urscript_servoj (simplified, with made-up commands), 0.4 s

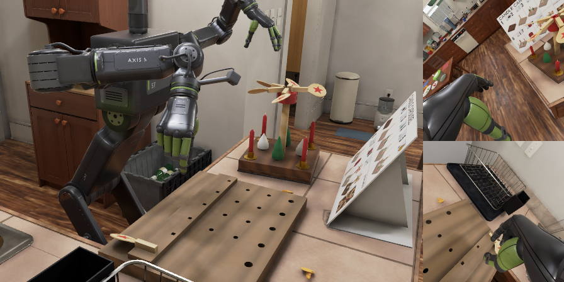R joints 125 72 -116 105 66 -102 100, 446 -475 193, 1 1 -100, 28 -96 0, 14, tips 15 26 124, 15 68 125, 7 43 74, -10 40 66, -22 39 60. L joints 120 83 -71 125 96 -100 42, 341 339 321, 0 0 -100, -100 0 0, 96, tips 15 12 123, 21 -106 124, 4 -106 125, -13 -107 122, -28 -104 102. Torso joints 459. Base. Camera 813 -1186 563, -37 85 -37, 91 41 3
right: servoj([2.1811, 1.2529, -2.0272, 1.8354, 1.1434, -1.7837, 1.7426])
right: rq_move(217)
right: set_thumb([0.015, 0.026, 0.124])
right: set_index([0.015, 0.068, 0.125])
right: set_middle([0.007, 0.043, 0.074])
right: set_ring([-0.010, 0.040, 0.066])
right: set_little([-0.022, 0.039, 0.060])
left: servoj([2.0918, 1.4518, -1.2404, 2.1774, 1.6781, -1.7502, 0.7339])
left: rq_move(0)
left: set_thumb([0.015, 0.012, 0.123])
left: set_index([0.021, -0.106, 0.124])
left: set_middle([0.004, -0.106, 0.125])
left: set_ring([-0.013, -0.107, 0.122])
left: set_little([-0.028, -0.104, 0.102])
set_torso([0.459])
set_base([0.000, 0.000, 0.0000])

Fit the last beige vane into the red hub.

right: servoj([2.0710, 1.3471, -2.0546, 1.6824, 1.0482, -1.7167, 1.7862])
right: rq_move(218)
right: set_index([0.015, 0.067, 0.125])
right: set_middle([0.007, 0.044, 0.073])
right: set_little([-0.021, 0.039, 0.060])
set_base([0.000, 0.000, 0.0001])
